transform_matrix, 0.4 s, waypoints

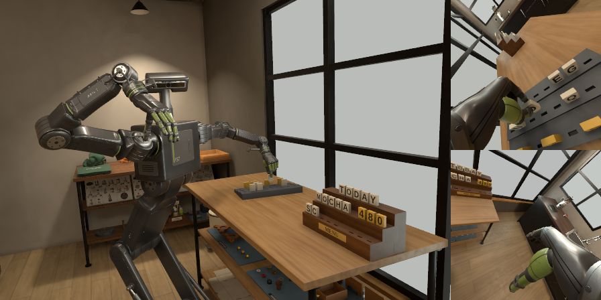R 302 -385 467, 0 0 -100, 100 0 0, 96, tips 15 -12 123, 21 106 124, 4 106 125, -13 107 122, -28 104 102. L 246 666 105, 11 2 -99, -70 71 -6, 0, tips 15 -36 124, 16 -58 125, 7 -44 64, -10 -41 58, -22 -41 52. Base. Camera 956 -1159 566, -48 86 -15, 88 48 -6
right matrix: -0.001 1.000 0.000 0.302 1.000 0.001 -0.001 -0.385 -0.001 0.000 -1.000 0.467; gripper: 0.096; thumb: 0.015 -0.012 0.123; index: 0.021 0.106 0.124; middle: 0.004 0.106 0.125; ring: -0.013 0.107 0.122; little: -0.028 0.104 0.102
left matrix: -0.704 -0.702 0.108 0.246 -0.705 0.709 0.016 0.666 -0.088 -0.065 -0.994 0.105; gripper: 0.000; thumb: 0.015 -0.036 0.124; index: 0.016 -0.058 0.125; middle: 0.007 -0.044 0.064; ring: -0.010 -0.041 0.058; little: -0.022 -0.041 0.052
base: 0.000 0.000 0.000

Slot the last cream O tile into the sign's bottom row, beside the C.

right matrix: -0.001 1.000 0.001 0.302 1.000 0.001 0.000 -0.386 0.000 0.001 -1.000 0.467
left matrix: -0.560 -0.822 0.102 0.274 -0.824 0.565 0.035 0.632 -0.087 -0.064 -0.994 0.132; thumb: 0.016 -0.050 0.120; index: 0.018 -0.044 0.120; middle: 0.007 -0.045 0.063; ring: -0.011 -0.042 0.056; little: -0.022 -0.042 0.051
